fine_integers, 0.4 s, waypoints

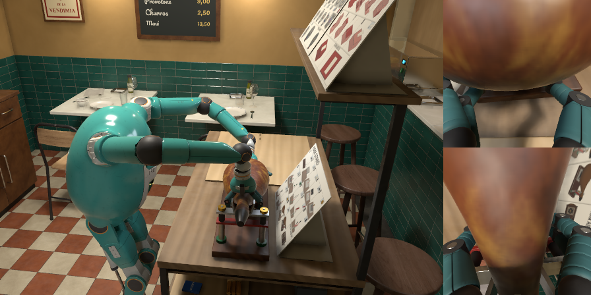R 559 -313 1006, 9 2 -100, 99 -5 9, 79, tips 0 -50 144, 12 46 146, -12 47 145. L 568 19 946, 0 -91 -42, -98 8 -19, 94, tips 0 38 143, 12 -105 127, -12 -42 147. Base. Camera 547 -1405 1767, -6 90 -42, 100 7 1
55877,-31295,100627,22404,21304,1154,7898,0,-4996,14412,1151,4566,14551,-1151,4657,14529,56822,1928,94594,13900,-17038,10883,9439,0,3802,14257,1151,-10488,12696,-1152,-4206,14690,0,0,0

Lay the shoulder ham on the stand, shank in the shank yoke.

55797,-31344,100885,22365,21277,1151,8707,0,-5240,14517,1152,5196,14608,-1152,5178,14687,56905,4009,94938,13896,-17077,10915,9378,0,3787,14255,1151,-10594,12568,-1151,-4150,14755,6,9,0
